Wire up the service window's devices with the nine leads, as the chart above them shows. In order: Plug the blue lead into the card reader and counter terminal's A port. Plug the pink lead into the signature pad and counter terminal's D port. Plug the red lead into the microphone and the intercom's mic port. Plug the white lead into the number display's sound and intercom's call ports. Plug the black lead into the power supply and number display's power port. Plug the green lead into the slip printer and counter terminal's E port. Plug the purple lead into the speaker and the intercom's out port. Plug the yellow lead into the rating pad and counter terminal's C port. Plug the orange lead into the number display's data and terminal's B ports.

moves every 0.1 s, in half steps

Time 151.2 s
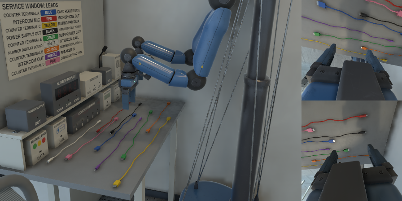C519 R484621692500600500522500598094e561581688 L478621586500600500522500598094e553587582

hold
R505494497501500504500 L501496502501500506500
R510486490502500509500 L505490505503500513500
R521476482503500515500 L512484509506500520500
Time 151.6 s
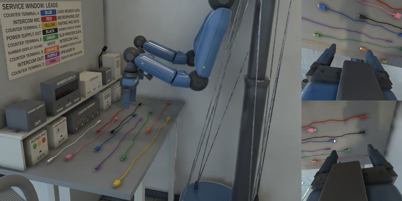C519 R485619690495600501522500598094e563582687 L478619587494600502522500598094e556588582

R528466476505500522500 L518478512506500526500
R533460471506500526500 L519472515505500530500
R534460469506500526500 L519470517507500532500
R533460471504500526500 L519472517507500532500
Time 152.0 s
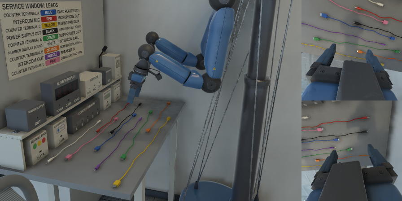C519 R492610684476597506522500598094e576587685 L482613590471595506522500598094e570590581

R531460470504500526500 L517472516507500532500
R531460470506500526500 L517472516509500533500
R531460470506500526500 L519470517509500533500
R531458470506500526500 L519468517507500532500
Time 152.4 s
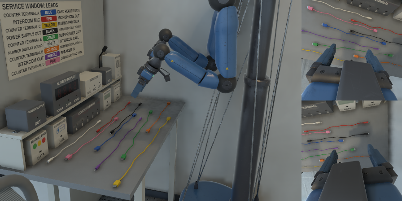C519 R499601678457590510522500598094e590589684 L486607594448585511522500598094e587589579

R531456470504500526500 L519468515507500532500
R531458470504500526500 L519470515507500532500
R531460470507500524500 L519470515507500532500
R528466476505500522500 L515474514506500528500
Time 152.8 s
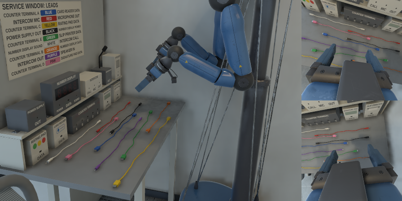C519 R506592671441580514522500598094e601590686 L490600597430570515521500598094e604585576

R521472480502500517500 L512478511505500522500
R511482488502500511500 L506486508505502513500
R503494495 L501494502503502507500
L500500500500500502500
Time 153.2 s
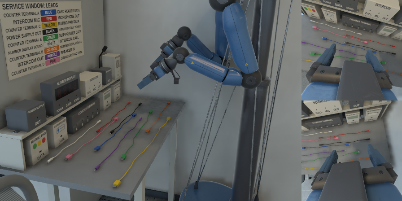C519 R509589669436575515522500597094e606589689 L492598598424563517522500598094e612582574

hold
hold
hold
R502498500 B502503500
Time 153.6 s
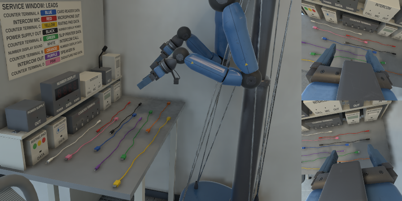C519 R508589669436576514522500597094e606589689 L492598598424563517522500598094e612582573

B508512499
B515523499
B522534499
B528542498
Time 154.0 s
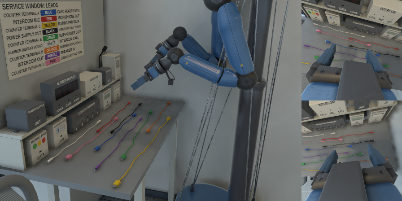C519 R500588661436575514523501597094e598589681 L483597590424563517522501597094e604582566

B532548498
B534551498
B533550498
B531547498
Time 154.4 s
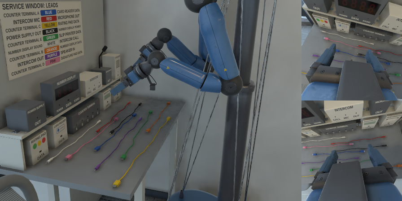C519 R479589642436576515523500597094e579589663 L462598571424563518523500597094e584582548

B527541498
B522533498
B515524499
B508513499
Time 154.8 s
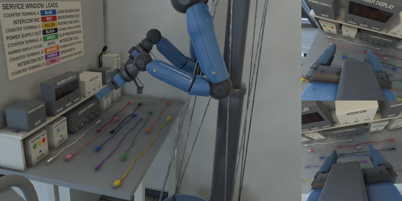C519 R468589631437576516524500597094e567589651 L450598561425563518523500597094e571582535

hold
hold
hold
hold
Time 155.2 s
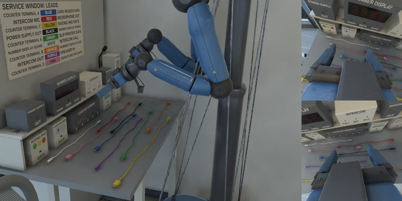C519 R469589633436575515524500597094e566589650 L451597562424563518524501597094e570582535

hold
R495502497500502500460 L495504495500498498460
R501512504500510498460 L495510495500490498460
R507522516499520496460 L497518497499482496460
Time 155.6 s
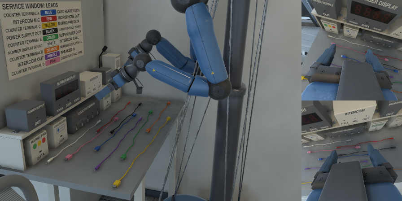C519 R468591632438576519529500596094e566589650 L450600561424564514518500598094e570582534

R507530522499528496500 L497526497498476491500
R506538526497534495500 L495532495498470489460
R507542524497536495500 L492534492500466490460
R505542522497538493500 L490534490500466490466
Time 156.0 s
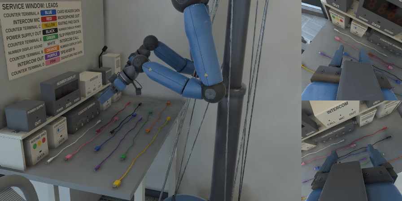C519 R470599638448579532553500585094e565589650 L449606560428569497495500600041e563584530

R505540522497538493500 L492536490500466490500
R509540523497538495460 L494534492500466490500
R511540525497536495460 L495532495502466490500
R509540525495536495466 L495532495503466488500
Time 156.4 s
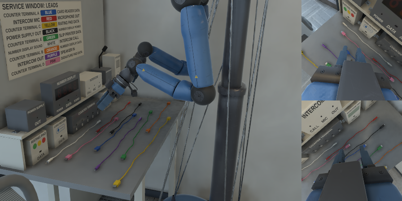C519 R472608643462582543574500567041e563590649 L447614558437575480470500595029e554587532

R507540522495536497500 L495534495503468488500
R510542521495536497500 L493534494504468491500
R510540521495538497500 L495534495506466491500
R508540520495538497500 L495534495506466491500
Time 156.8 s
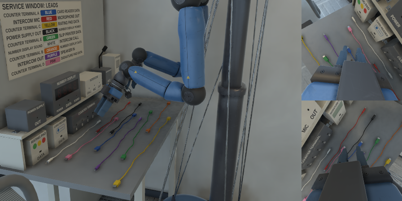C519 R474617648477584549590500543029e560590647 L446622557449580468447500585029e545589536

R508540518495536497500 L495534495506468491500
R510542521494536499500 L497534495506468491500
R510540521494536499500 L497534497506466491500
R508540518494536499500 L497534497508466492500
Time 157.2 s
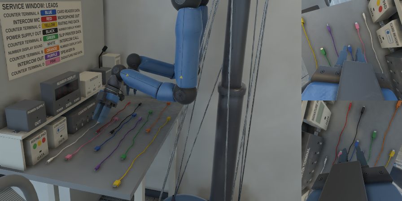C519 R476626652492587549599500516029e556590646 L445629556463584461427500568029e537590541

R508540518494538499500 L497532497508466494500
R508540518494538501500 L495532497508468494500
R509540516494536501500 L494534499510468494500
R509542516494536501500 L496536499510466494500
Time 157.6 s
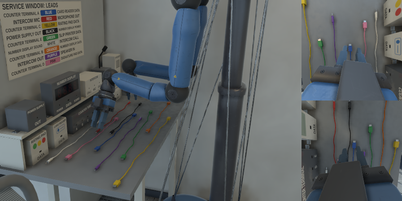C519 R477636656506589546599500488029e553589646 L444637555478588459412500548029e530590545

R507556516494534501500 L496550499509468496500
R505570515494530501500 L496564499507474497500
R504570509496518501500 L498566500505484497500
R501558502500508502500 L500556500502494499500
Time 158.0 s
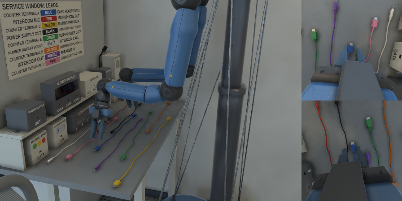C519 R478650659514590541595499470029e549589646 L443651555487591460405501532029e524589547

R502534500 L500532500502498500500
L502510500
hold
hold
